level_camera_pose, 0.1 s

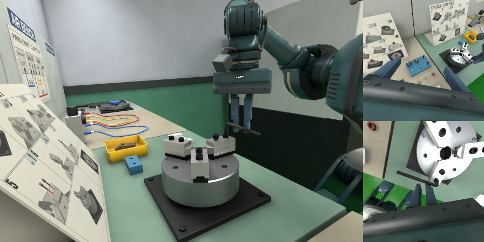R 125 118 401, 0 100 -1, -89 0 45, 12. L 220 -56 74, -79 60 8, 20 13 97, 110. Base. Camera 263, -1 24 97, 100 6 0
R531529350500600499411500545012 L555486268421560508520513597110 B500500500

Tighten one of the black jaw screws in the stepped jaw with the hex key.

R523530344500600499414500551002
